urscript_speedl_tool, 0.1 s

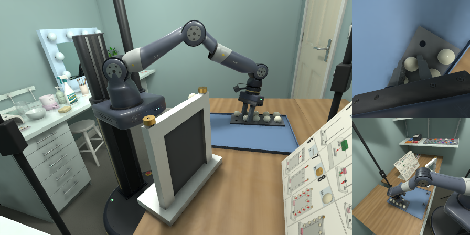R 296 423 808, -23 97 -12, -44 1 90, 28. Base. Camera 454, -5 43 90, 99 12 0

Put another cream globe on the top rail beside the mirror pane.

speedl(in_tool([0.032, 0.000, -0.145, 0.00, 0.00, 0.00]), a=5)
rq_move(254)
set_base([0.000, 0.000, 0.00])
